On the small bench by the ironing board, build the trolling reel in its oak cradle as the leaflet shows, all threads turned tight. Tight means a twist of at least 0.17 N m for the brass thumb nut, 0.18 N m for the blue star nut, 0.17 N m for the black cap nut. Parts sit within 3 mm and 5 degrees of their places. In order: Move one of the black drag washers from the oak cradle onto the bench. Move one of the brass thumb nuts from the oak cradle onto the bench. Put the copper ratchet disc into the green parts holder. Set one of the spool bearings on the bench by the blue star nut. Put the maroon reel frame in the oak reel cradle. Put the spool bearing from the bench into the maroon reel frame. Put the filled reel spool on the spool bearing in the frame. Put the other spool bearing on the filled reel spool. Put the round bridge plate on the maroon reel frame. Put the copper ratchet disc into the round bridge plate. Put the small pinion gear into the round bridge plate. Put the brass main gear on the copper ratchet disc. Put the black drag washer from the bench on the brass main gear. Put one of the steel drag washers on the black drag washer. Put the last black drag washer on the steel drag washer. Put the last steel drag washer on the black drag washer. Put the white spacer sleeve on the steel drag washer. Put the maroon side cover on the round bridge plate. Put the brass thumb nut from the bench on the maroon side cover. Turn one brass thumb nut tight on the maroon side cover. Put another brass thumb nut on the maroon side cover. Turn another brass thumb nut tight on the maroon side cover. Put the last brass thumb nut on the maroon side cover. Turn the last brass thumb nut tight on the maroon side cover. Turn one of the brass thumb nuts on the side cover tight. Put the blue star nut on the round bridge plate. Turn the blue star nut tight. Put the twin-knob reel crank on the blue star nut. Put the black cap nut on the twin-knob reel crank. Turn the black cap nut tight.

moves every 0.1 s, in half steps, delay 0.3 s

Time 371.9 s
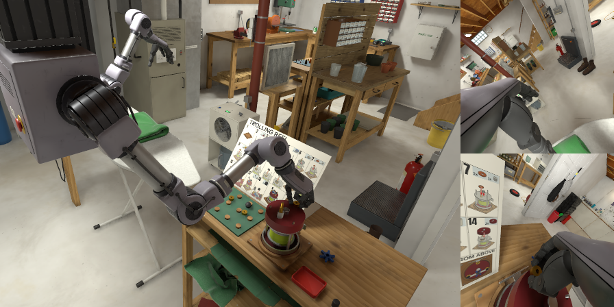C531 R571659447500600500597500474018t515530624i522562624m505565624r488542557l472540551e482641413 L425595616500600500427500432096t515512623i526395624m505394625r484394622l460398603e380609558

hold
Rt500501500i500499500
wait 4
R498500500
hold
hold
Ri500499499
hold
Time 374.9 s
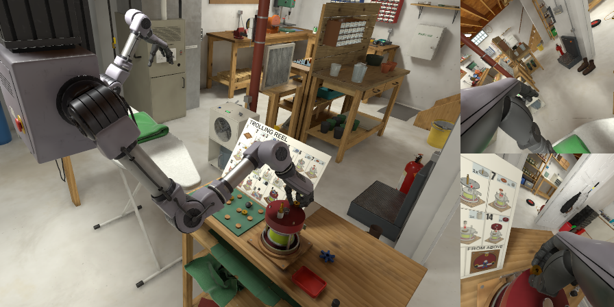C531 R571659446500600501600500490015t514532623i522562624m505563625r489540560l473538556e482642408 L425595616500600500427500432096t515512623i526395624m505394625r484394622l460398603e380609558

Rm500482492l500501498
Rt506525490r500501499l500501498
Rt504519493i500495499m500486494
Rt501507498i500498499m500495498l500500501
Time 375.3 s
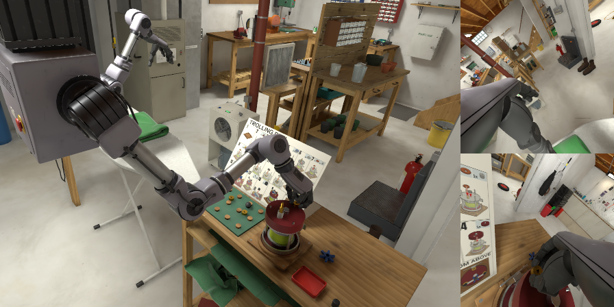C531 R571659447500600501592500461014t513534623i522560623m505564626r488541557l473539553e482640417 L425595616500600500427500432096t515512623i526395624m505394625r484394622l460398603e380609558

Rt499500500i500501500m500501500r500499501
Rt500499500
Ri500501500m500501500
Rt500500499m500501500
Rt500499500i500501500m500502500
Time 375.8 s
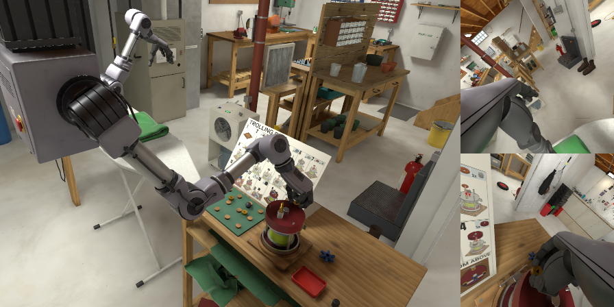C531 R571659447500600500592500461016t513532624i522561623m505565626r488542556l473539552e482640417 L425595616500600500427500432096t515512623i526395624m505394625r484394622l460398603e380609558

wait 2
Rt500500499
Ri500499499
R500496500t500501500
R500476500
R500452502t502497501i500504501m500499499r500499507l500499505
R497430505500494500500t502496501i500505502
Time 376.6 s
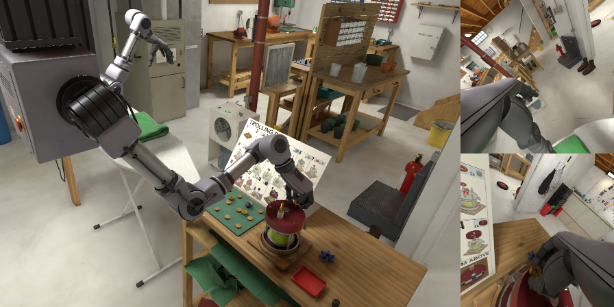C531 R571659446499600500592500461021t513530623i522564624m505567626r488541557l473539553e482640417 L425595616500600500427500432096t515512623i526395624m505394625r484394622l460398603e380609558

R491424508500486500500t501495501m500501500l500499505
R484456515500476500500m500503500r500500504l500499503
R475496520500468500500t500498500
R470520525500464500500l500500501
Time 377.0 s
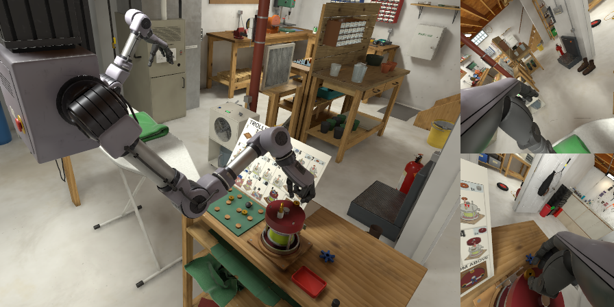C531 R570650447500600500593500462024t515528624i522567624m505566625r489540562l473538556e485638418 L425595616500600500427500432096t515512623i526395624m505394625r484394622l460398603e380609558

R472520525500462500500t500499500
R474520525500462500500
R473520523500462500500
R471520523502462502500
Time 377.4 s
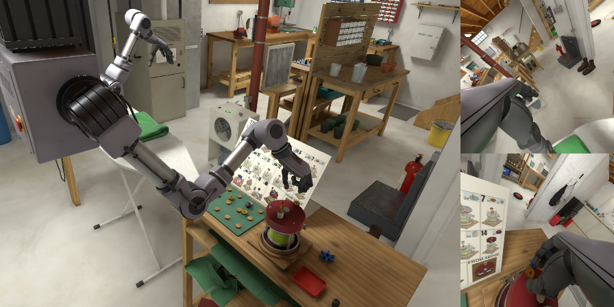C531 R566646450500600500598500482029t515525624i522569625m505569625r489540566l473537559e483640417 L425595616500600500427500432096t515512623i526395624m505394625r484394622l460398603e380609558

R471518523502462502500
R474518525502462500500
R474520525500462500500
R473520523500464500500
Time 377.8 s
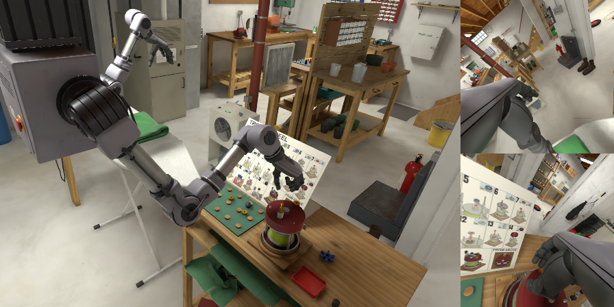C531 R560651456500600500600500510030t515524624i522569625m505569625r489540566l473538559e478643413 L425595616500600500427500432096t515512623i526395624m505394625r484394622l460398603e380609558

R471520523500462500500
R472520525500462500500
R472520525502462502500
R472518525502462502500
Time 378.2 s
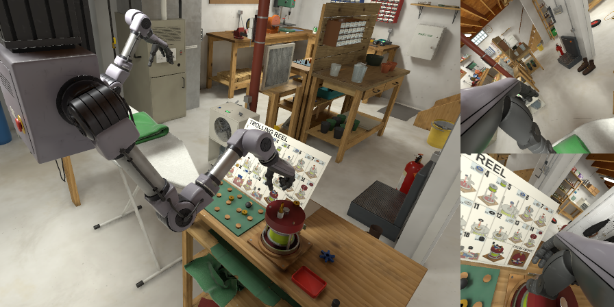C531 R555654461500600500593500536030t515524624i522569625m505569625r489540566l473538559e474646410 L425595616500600500427500432096t515512623i526395624m505394625r484394622l460398603e380609558

R473518523500464500500
R473520523500464500500
R471520523502462500500
R473518523502462502500
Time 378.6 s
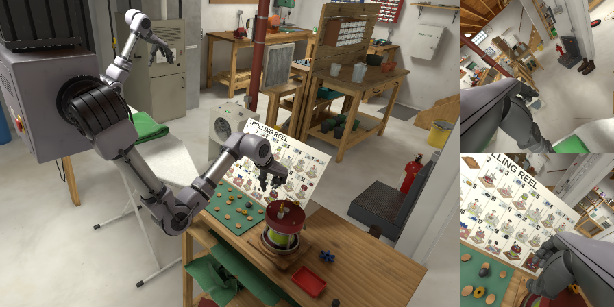C531 R549658466500600500580500561030t515524624i522569625m505569625r489540566l473538559e472647408 L425595616500600500427500432096t515512623i526395624m505394625r484394622l460398603e380609558

R474518525500462502500
R474518525500464500500
R472520525500462500500
R471520523500462500500
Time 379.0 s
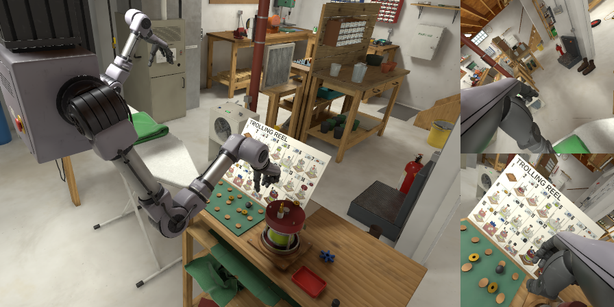C531 R543663471500600500560500580030t515524624i522569625m505569625r489540566l473538559e470648407 L425595616500600500427500432096t515512623i526395624m505394625r484394622l460398603e380609558

R473518523500462500500
R474518525502462502500
R474518525502464502500
R474518525500464500500
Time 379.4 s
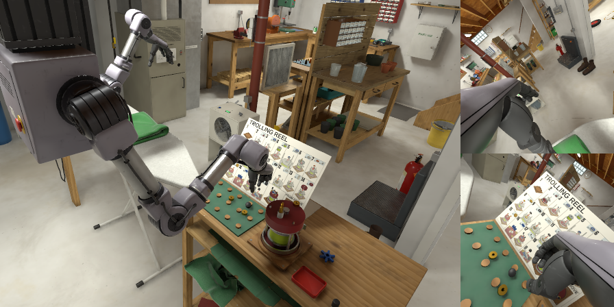C531 R537667476500600500536500593030t515524624i522569625m505569625r489540566l473538559e470648409 L425595616500600500427500432096t515512623i526395624m505394625r484394622l460398603e380609558

R471520523500462500500
R473518523500462500500
R471518523500462500500
R472518527500462500500
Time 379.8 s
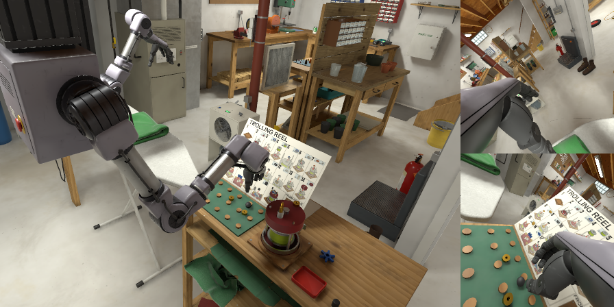C531 R531671481500600500510500600030t515524624i522569625m505569625r489540566l473538559e469648413 L425595616500600500427500432096t515512623i526395624m505394625r484394622l460398603e380609558

R472518525500464502500
R474518525500462502500
R473520523500462500500
R472520525500462500500
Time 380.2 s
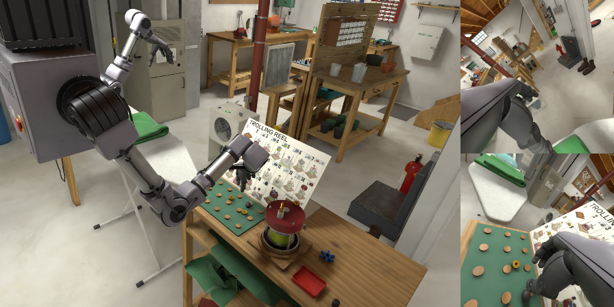C531 R525675486500600500482500598030t515524624i522569625m505569625r489540566l473538559e469647418 L425595616500600500427500432096t515512623i526395624m505394625r484394622l460398603e380609558

R473520523500466500500
R481524518500474500500
R490528510500484500500
R494520503
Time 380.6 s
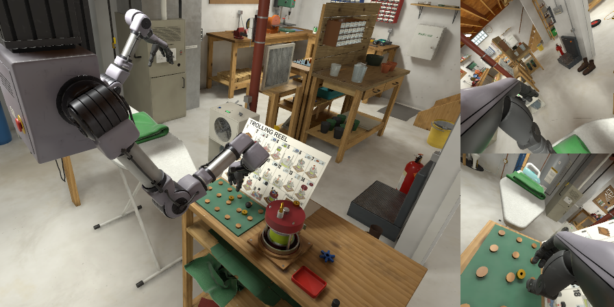C531 R520679491500600500456500590030t515524624i522569625m505569625r489540566l473538559e469645426 L425595616500600500427500432096t515512623i526395624m505394625r484394622l460398603e380609558

hold
hold
hold
hold
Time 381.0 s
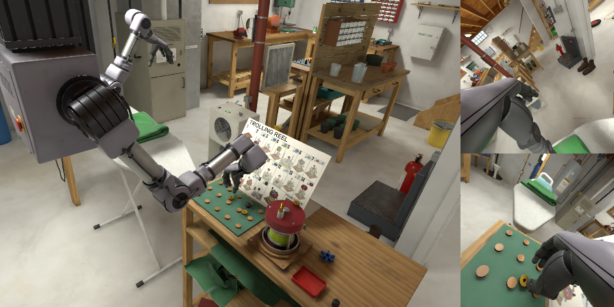C531 R517684494500600500445500583030t515524624i522569625m505569625r489540566l473538559e468644430 L425595616500600500427500432096t515512623i526395624m505394625r484394622l460398603e380609558

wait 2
R502504498500494500500
R502510498500486500500
R503514495500478500500
R503520495498474498500
R503534495498482498500
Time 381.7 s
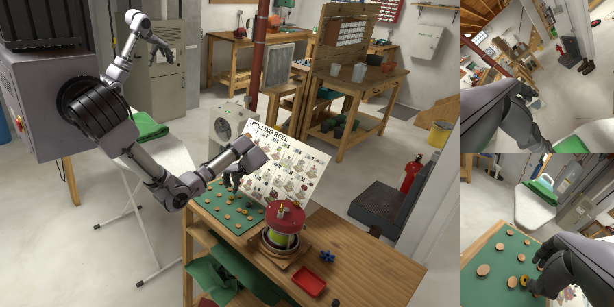C531 R517684493500600500442499582030t515524624i522569625m505569625r489540566l473538559e469644430 L425595616500600500427500432096t515512623i526395624m505394625r484394622l460398603e380609558

R500544498500492500500
R500542498
R500528500
R500514502
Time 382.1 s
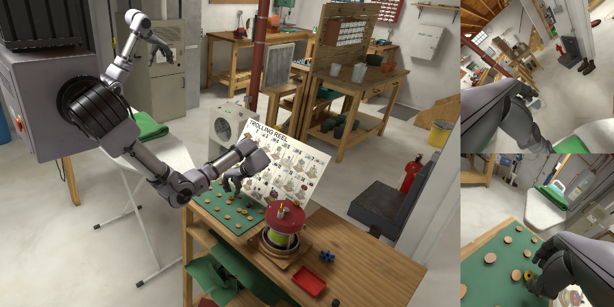C531 R518690492500600500432500573030t515524624i522569625m505569625r489540566l473538559e471642432 L425595616500600500427500432096t515512623i526395624m505394625r484394622l460398603e380609558

hold
R500500500
Rt500502500i500499500m500499500
Rt500505500i500496500m500496500
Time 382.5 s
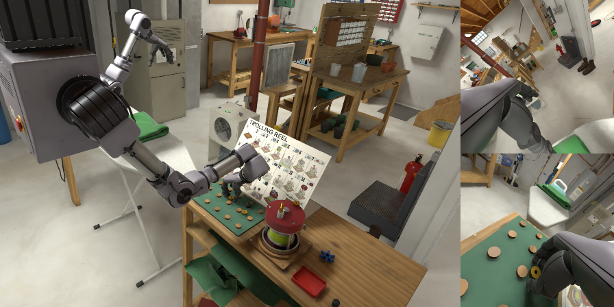C531 R517695492500600500431500573030t515524624i522569625m505569625r489540566l473538559e471642432 L425595616500600500427500432096t515512623i526395624m505394625r484394622l460398603e380609558

Rt500505500
Rt500505500i500496500m500496500
Rt500504500i500496500m500496500
Rt500504500i500496500m500496500
Rt500502500i500495500m500496500
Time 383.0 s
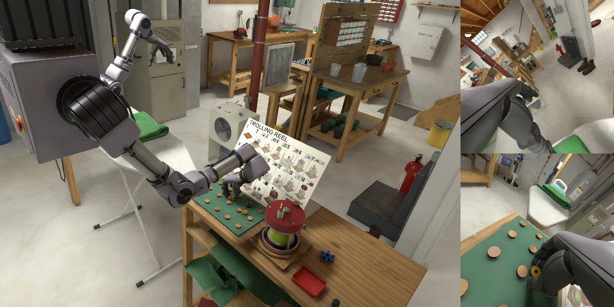C531 R517695492500600500431500573022t515528624i522565625m505566625r489540566l473538559e471642432 L425595616500600500427500432096t515512623i526395624m505394625r484394622l460398603e380609558

Rt500504499i500499500m500499500
Rt501513496i500495498m500496498r500501498l500500498
Rt502521493i499492497m500493496r500500497
Rt502521492i499490496m500491495l500500497
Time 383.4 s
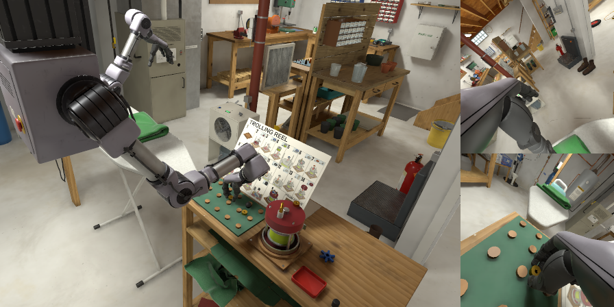C531 R517695492500600500431500573017t515530625i522562626m505563625r489540566l473538559e471642432 L425595616500600500427500432096t515512623i526395624m505394625r484394622l460398603e380609558

Rt503520493i499489497m500490496r500500497
Rr500500497l500500498
Rl500500498
Ri499489496r500500497l500500498
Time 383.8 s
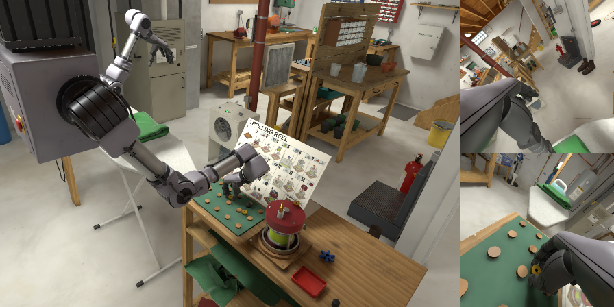C531 R517695492500600500431500573014t515533624i522562625m505563624r489540564l473538557e471642432 L425595616500600500427500432096t515512623i526395624m505394625r484394622l460398603e380609558

R500496500
R500478500r500501497l500501498
R500456500
R502428500
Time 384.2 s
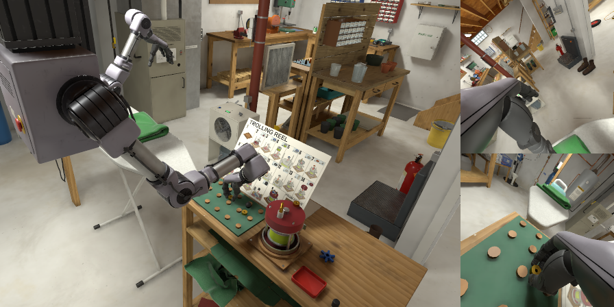C531 R517695492500600500431500573014t515533624i522562625m505563625r489540560l473538555e471642432 L425595616500600500427500432096t515512623i526395624m505394625r484394622l460398603e380609558

R505408495t502520493r500501498l500501498
R518404475500506500500
R530416450498514500500
R544434424498522502500r500502499l500501499
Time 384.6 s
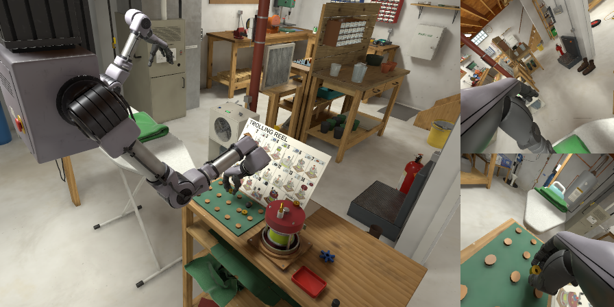C531 R518684492500600500431500573014t515533624i522562625m505563625r488541558l473539553e471642432 L425595616500600500427500432096t515512623i526395624m505394625r484394622l460398603e380609558

R552452412500524502500
R557462405500526502500
R557464407500526500500
R557464407500526500500
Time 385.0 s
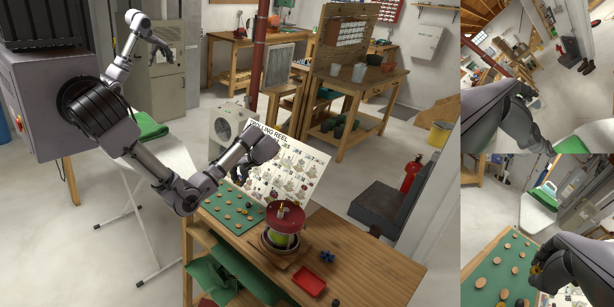C531 R525667481501600500440501580014t515533624i522562625m505563625r488543556l472540551e478642423 L425595616500600500427500432096t515512623i526395624m505394625r484394622l460398603e380609558

R555464405500526500500
R557462405500526502500
R554464412500524502500
R545472429500520500500
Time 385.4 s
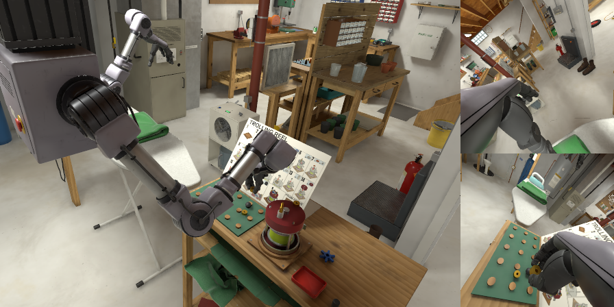C531 R536660461501600500456501590014t515533624i522562625m505563625r488543555l472540551e488637398 L425595616500600500427500432096t515512623i526395624m505394625r484394622l460398603e380609558

R531480446500516500500
R516490473
hold
hold
